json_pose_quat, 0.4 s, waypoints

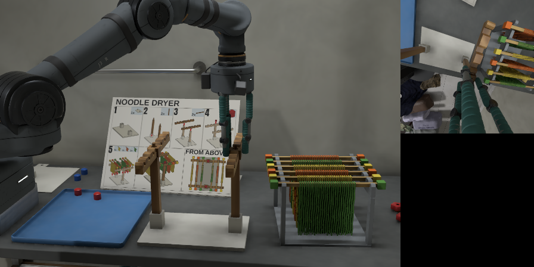R 513 454 228, 1 0 -100, 50 87 0, 41. Base. Camera 625 -713 581, -16 95 -26, 99 16 -2
{"arm": {"position": [0.513, 0.454, 0.228], "rotation": [0.005, 0.259, 0.966, 0.001], "gripper": 0.041}, "base": [0.000, 0.000, 0.000]}

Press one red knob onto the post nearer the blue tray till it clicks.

{"arm": {"position": [0.513, 0.454, 0.236], "gripper": 0.045}}
